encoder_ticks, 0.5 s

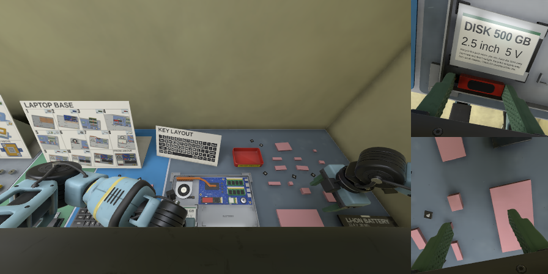R joints 79 88 -79 131 -106 74 -45, 318 -395 92, 0 0 -100, -100 0 0, 75. L joints 79 28 -103 135 50 -93 110, 220 87 21, -1 2 -100, 1 -100 -2, 65. Torso joints 441. Base. Head 0 50. Camera 171 0 586, 64 0 -77, 0 -100 0
2948,3044,1144,3535,837,2887,1540,75,2945,2363,879,3582,2614,991,3303,65,441,0,0,2048,2047,2621

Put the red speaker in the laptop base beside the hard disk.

2948,3044,1144,3535,837,2887,1540,75,2957,2357,900,3601,2643,969,3314,64,441,0,0,2048,2048,2620
